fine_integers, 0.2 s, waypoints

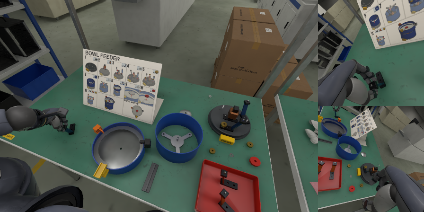R 419 -332 1132, -1 0 -100, 58 82 0, 23, tips 15 21 124, 15 74 126, 6 44 74, -10 40 66, -21 40 59. L 320 546 905, 0 0 -100, -79 -61 0, 15, tips 15 -31 124, 24 -60 126, 6 -61 125, -10 -41 64, -21 -39 57. Base. Head 20 48. Camera 124 27 1440, 63 23 -74, 34 -94 0
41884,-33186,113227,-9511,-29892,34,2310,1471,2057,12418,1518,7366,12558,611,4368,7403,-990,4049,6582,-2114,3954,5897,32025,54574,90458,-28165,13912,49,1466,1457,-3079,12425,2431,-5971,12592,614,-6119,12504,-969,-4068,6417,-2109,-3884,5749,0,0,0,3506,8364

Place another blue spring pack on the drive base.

41885,-33184,113229,-9510,-29891,31,2293,1482,2074,12419,1510,7336,12554,604,4310,7365,-996,4051,6553,-2173,3964,5852,32034,54582,91523,-28166,13913,54,57,1779,-5876,11291,2108,-4377,11972,540,-4910,11920,-969,-4068,6127,-2036,-3934,5585,-1,1,4,3503,8364
